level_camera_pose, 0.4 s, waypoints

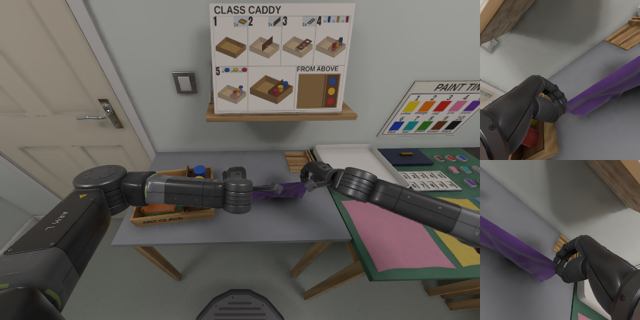R 247 496 392, -5 98 21, -12 -22 97, 0, tips 16 42 122, 23 56 124, 6 55 124, -10 43 56, -22 41 51. L -1 495 367, 0 98 22, 9 22 -97, 0, tips 17 -42 123, 24 -55 125, 6 -54 124, -10 -43 56, -22 -42 51. Base. Head 0 42. Camera 611, 0 70 72, 100 0 0
R562624348495598521488478597000t500500500i500500500m500500500r500500500l500500500 L500624342500598522509522403000t500500500i500500500m500500500r500500500l500500500 B500500500 E500500

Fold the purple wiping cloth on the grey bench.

R563628340495598519488480597000t500505498i499497499m500498499 L501628334500598520509520402000t500492497i499504499m501503499
